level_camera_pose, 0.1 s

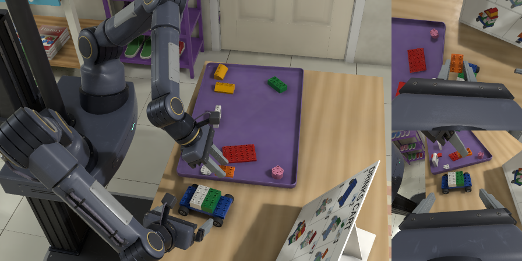R -91 973 688, 33 57 75, 92 0 -40, 110. L -1 963 829, 56 82 -11, -20 1 -98, 31. Base. Camera 1093, -5 71 71, 100 7 0
R477743422533557575592500460110 L500741457556582489480501402031 B500500500

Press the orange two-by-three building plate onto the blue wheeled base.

L500746448554582480465500406000
